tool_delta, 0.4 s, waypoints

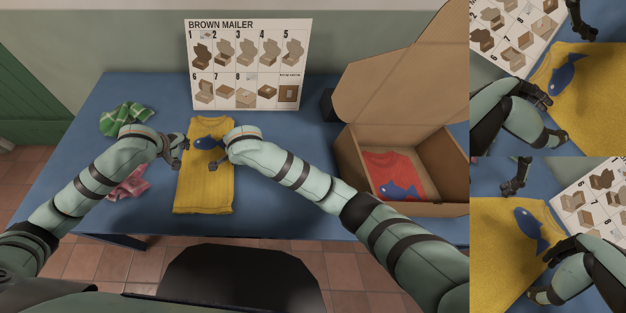R -18 512 324, 0 100 -1, -26 1 97, 42, tips 13 12 104, 18 67 105, 3 66 105. L -170 511 328, 0 100 0, -29 0 -96, 41, tips 13 -12 104, 18 -66 105, 3 -66 105. Base. Head 6 52. Camera 566, -1 85 53, 100 1 0

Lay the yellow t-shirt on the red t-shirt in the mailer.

R505503537500500501501t500500500i500500500m500500500 L508499538500500498501t500500500i500500500m500500500 B500500500
